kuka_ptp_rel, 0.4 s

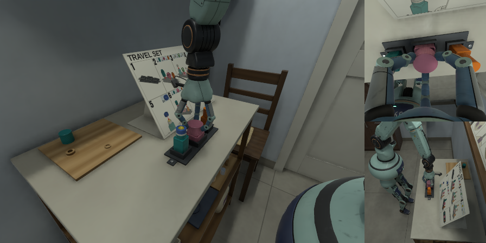R joints 15 36 118 2 22 98, 412 -110 869, 0 0 -100, -43 -90 0, 45, tips 0 -30 146, 26 15 146, -26 16 146. Torso joints 317. Base. Camera 115 239 1144, 62 -60 -50, -70 -72 1

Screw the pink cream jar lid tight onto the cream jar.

PTP_REL {A1 0.17, A2 0.18, A3 -0.29, A4 0.82, A5 0.42, A6 38.96}
GRIP(29.6)
SET_index({index_x -1.3, index_y 2.4, index_z 0.3})
